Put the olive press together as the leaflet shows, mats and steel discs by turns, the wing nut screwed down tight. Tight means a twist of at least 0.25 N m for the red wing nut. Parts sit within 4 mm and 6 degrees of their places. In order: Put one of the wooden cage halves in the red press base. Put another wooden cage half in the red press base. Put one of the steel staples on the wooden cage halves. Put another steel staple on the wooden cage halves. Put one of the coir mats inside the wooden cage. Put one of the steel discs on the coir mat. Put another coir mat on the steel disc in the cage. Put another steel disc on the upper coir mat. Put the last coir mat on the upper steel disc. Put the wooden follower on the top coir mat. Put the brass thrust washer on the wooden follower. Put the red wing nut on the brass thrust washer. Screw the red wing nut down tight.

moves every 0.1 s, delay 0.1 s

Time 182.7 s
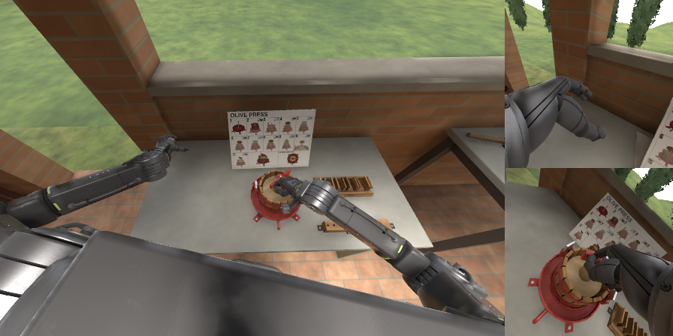C556 R525639315490599497469499595000t528566579i522582605m505534554r492531550l481532546e596605249 L427621361542566562579507439063t513498604i520424605m506423605r492466556l482467550e377575267

R497500500i507518493
Ri508519491
Ri508519490
R497500500
R500499498i508520489
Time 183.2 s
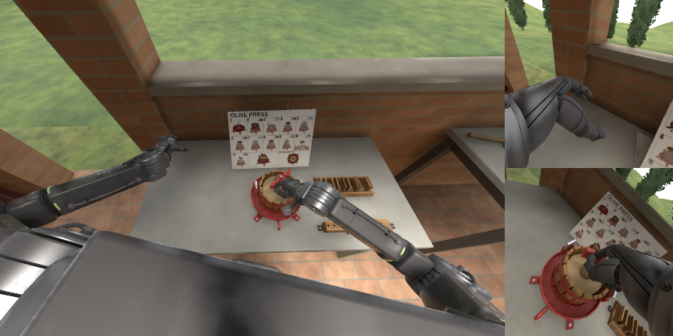C556 R525639314490599497469500595000t528566579i523586605m505534554r492531550l481532546e597605248 L427621361542566562579507439063t513498604i520424605m506423605r492466556l482467550e377575267

R503495495i509520488
R507485494i508519488
R511472495501501501500i507518488
R517460500502506504500i505512492
R526452506504512507500i501507494
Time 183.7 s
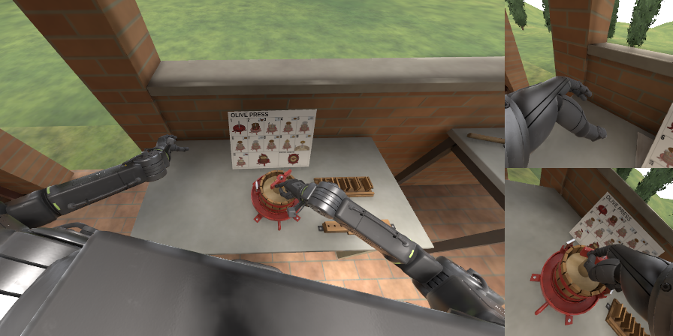C556 R529634311490599497470500595000t528566579i530600598m505534554r492531550l481532546e602602246 L427621361542566562579507439063t513498604i520424605m506423605r492466556l482467550e378575266

R536447511506519511500i495494503
R544444515507524513500i494491504
R549443517508527515500
R550445518508528516500i498495502
R551450518508529516500e519478484
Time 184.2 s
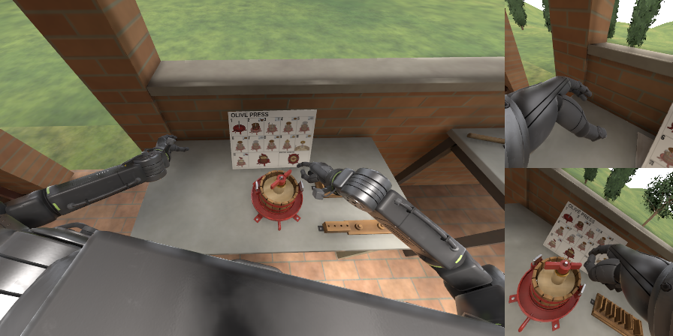C556 R544611318474596511501489599000t528566579i525594601m505534554r492531550l481532546e611593240 L427621361543566562579507439063t513498604i520424605m506423605r492466556l482467550e378575266

R551458519509530517500
R554470520509532517500
R556484521510534518500
R559499523510536519500
R560511524510537519500
